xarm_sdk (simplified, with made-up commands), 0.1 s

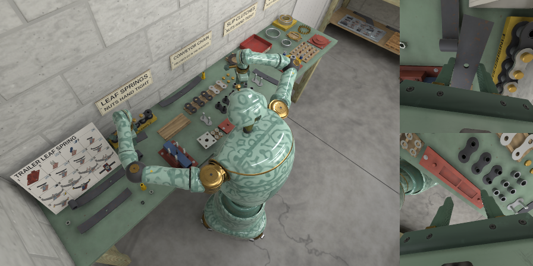R 378 -329 241, 0 0 -100, 78 -62 0, 56. L 601 308 138, -1 0 -100, 97 -24 -1, 45. Base. Camera -116 533 1268, 36 -39 -85, -73 -69 0
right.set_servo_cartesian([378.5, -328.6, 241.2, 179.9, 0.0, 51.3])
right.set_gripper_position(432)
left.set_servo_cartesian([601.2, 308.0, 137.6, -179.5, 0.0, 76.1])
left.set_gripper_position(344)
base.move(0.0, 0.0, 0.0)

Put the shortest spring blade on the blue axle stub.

right.set_servo_cartesian([377.8, -327.3, 241.8, 179.8, 0.2, 51.3])
left.set_servo_cartesian([600.6, 309.6, 138.4, -179.7, 0.1, 76.1])
left.set_gripper_position(266)
base.move(3.8, -8.8, -2.2)
